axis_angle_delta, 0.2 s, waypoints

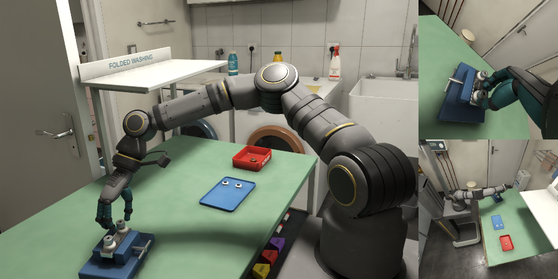R 537 103 87, 1 -2 -100, 15 99 -2, 27, tips 13 20 105, 20 59 105, 6 59 105. Base. Camera 35 534 512, 48 -80 -36, -87 -49 -6

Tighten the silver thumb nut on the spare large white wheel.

position: 0.0 -0.2 -0.1; rotation: 0.02 0.02 1.00 33.5; gripper: 2.2; thumb: 0.0 0.4 0.0; index: 0.0 -0.3 0.0; middle: 0.0 -0.3 0.0
base: 0.0 0.0 0.0
